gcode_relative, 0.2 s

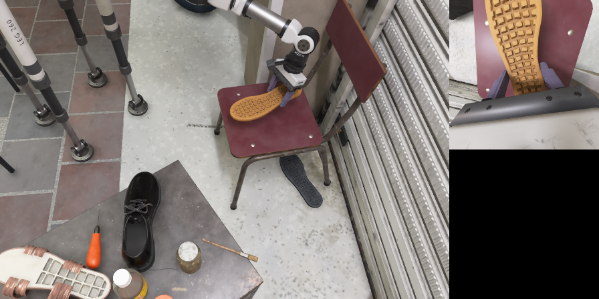R 759 324 454, -10 -28 -95, -94 34 0, 65. Camera 1094 -413 1388, -31 42 -86, 77 63 3

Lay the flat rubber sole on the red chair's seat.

G91 G1 X0.4 Y-0.8 Z-13.2 A0.0 B0.0 C0.0 S56.0
